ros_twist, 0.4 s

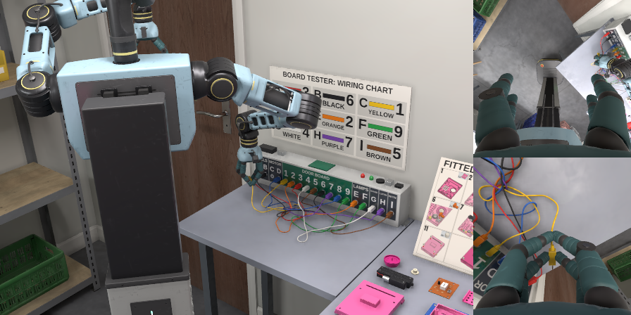R 377 -340 95, 0 0 -100, -13 99 0, 0, tips 19 -3 131, 19 6 132, -19 11 130, -19 -10 131. L 411 -32 530, 0 0 -100, 0 -100 0, 112, tips 19 66 131, 19 -66 131, -19 -66 131, -19 66 131. Base. Camera -1314 -152 936, 91 -8 -40, -11 -99 -5

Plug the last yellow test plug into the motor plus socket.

right_twist: {linear: {x: 0.095, y: -0.072, z: -0.002}, angular: {x: 0.01, y: 0.01, z: -1.32}}
right_gripper: {position: 0.000}
right_thumb: {thumb_x: 0.000, thumb_y: 0.000, thumb_z: 0.000}
right_index: {index_x: 0.000, index_y: 0.000, index_z: 0.000}
right_middle: {middle_x: 0.000, middle_y: 0.000, middle_z: 0.000}
right_ring: {ring_x: 0.000, ring_y: 0.000, ring_z: 0.000}
left_twist: {linear: {x: 0.000, y: 0.000, z: 0.000}, angular: {x: 0.00, y: 0.00, z: 0.00}}
left_gripper: {position: 0.112}
left_thumb: {thumb_x: 0.000, thumb_y: 0.000, thumb_z: 0.000}
left_index: {index_x: 0.000, index_y: 0.000, index_z: 0.000}
left_middle: {middle_x: 0.000, middle_y: 0.000, middle_z: 0.000}
left_ring: {ring_x: 0.000, ring_y: 0.000, ring_z: 0.000}
cmd_vel: {linear: {x: 0.000, y: 0.000}, angular: {z: 0.000}}
